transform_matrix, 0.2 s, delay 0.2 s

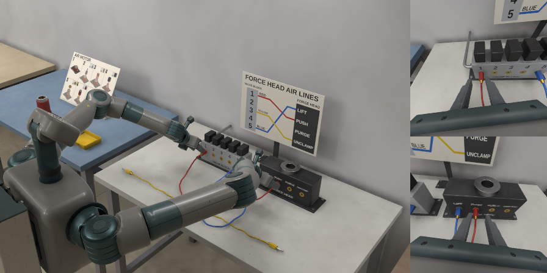R 923 -163 93, 75 1 -67, 2 -100 0, 39. L 872 251 97, 67 18 -72, 26 -96 1, 39. Base. Camera -395 -1153 1273, 59 63 -51, 73 -68 1
right matrix: 0.667 0.018 0.745 0.923 0.011 -1.000 0.014 -0.163 0.745 -0.001 -0.667 0.093; gripper: 0.039
left matrix: 0.693 0.263 0.672 0.872 0.193 -0.965 0.179 0.251 0.695 0.006 -0.719 0.097; gripper: 0.039
base: 0.000 0.000 0.000

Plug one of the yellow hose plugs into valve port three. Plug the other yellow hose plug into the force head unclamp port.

right matrix: 0.642 -0.329 0.693 0.876 -0.224 -0.944 -0.241 -0.201 0.733 0.000 -0.680 0.098
left matrix: 0.587 0.583 0.562 0.814 0.423 -0.813 0.401 0.283 0.690 0.003 -0.723 0.100
